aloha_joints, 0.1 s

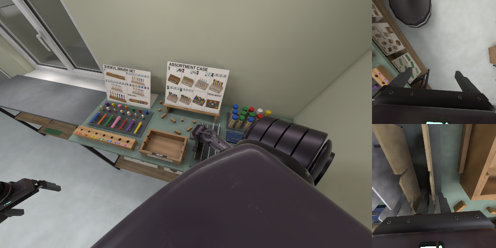R joints -20 18 6 95 -11 -66 68, 370 -389 849, 16 -24 -96, 83 56 0, 24. L joints 95 54 -113 86 -71 4 122, 510 343 1067, 0 0 -100, 0 100 0, 110. Torso joints 930. Base. Head -41 54. Camera 110 -47 1631, 44 -38 -81, -65 -76 0
[1.664, 0.950, -1.973, 1.505, -1.247, 0.076, 2.127, 1.00, -0.355, 0.314, 0.106, 1.658, -0.195, -1.145, 1.193, 0.21, 0.930, 0.000, 0.000, 0.000, -0.711, 0.948]

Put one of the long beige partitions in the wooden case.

[1.664, 0.949, -1.973, 1.504, -1.247, 0.077, 2.127, 1.00, -0.354, 0.314, 0.108, 1.658, -0.196, -1.147, 1.192, 0.00, 0.930, 0.000, 0.000, 0.001, -0.710, 0.948]
